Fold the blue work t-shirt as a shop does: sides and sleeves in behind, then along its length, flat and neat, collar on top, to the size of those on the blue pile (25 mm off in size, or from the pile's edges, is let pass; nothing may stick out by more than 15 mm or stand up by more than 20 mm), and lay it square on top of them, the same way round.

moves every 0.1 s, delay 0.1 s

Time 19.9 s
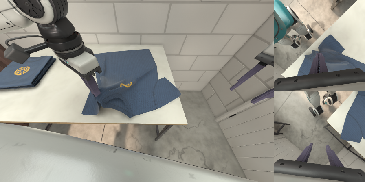C553 R600567297500600500445500583059e631516231 L459570301500600500419500559003e386517291 E512553

B501500515
B502500526
R499500501 L499500500 B502500536
B502500546
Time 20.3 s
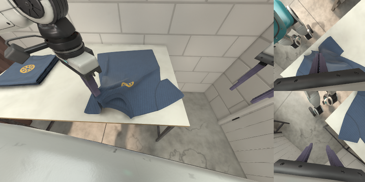C553 R600567297500600500445500583059e631516233 L459570301500600500419500559003e384517289 E512553

B503500554
B504500561
R500500501 B504500567
B504501572
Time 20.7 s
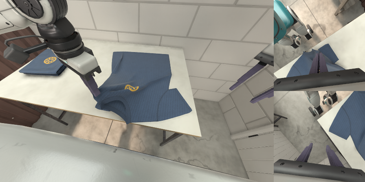C553 R600567297500600500445500583059e631516231 L459570300500600500420500559003e386517291 E512553

L499500499 B504501576
R499500500 B504500578
B505500579
B505500578
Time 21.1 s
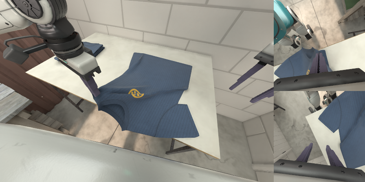C553 R600567298500600500445500583059e630516236 L459570300500600500420500560003e383517287 E512553

B504500576
B504500573
B504501569
B504501563
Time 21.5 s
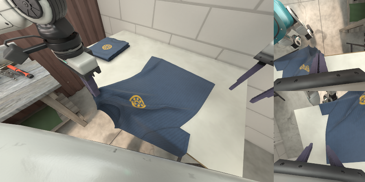C553 R600567298500600500445500583059e630516235 L459570300500600500420500560003e383517288 E512553

B503500555
L500499500 B502500547
R501500499 L501499500 B502500538
B502500529
